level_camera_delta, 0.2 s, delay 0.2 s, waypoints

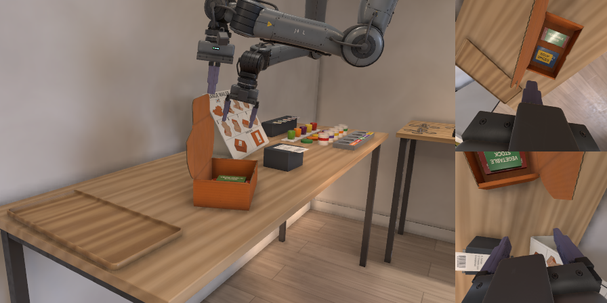R 40 214 1304, -21 98 3, -96 -21 17, 86. L -42 81 1015, -11 99 1, 99 11 -1, 0. Base. Camera 402, 0 24 97, 100 -2 0

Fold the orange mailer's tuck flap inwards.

R501500500500500500500 L460485520499517499501 B500500500
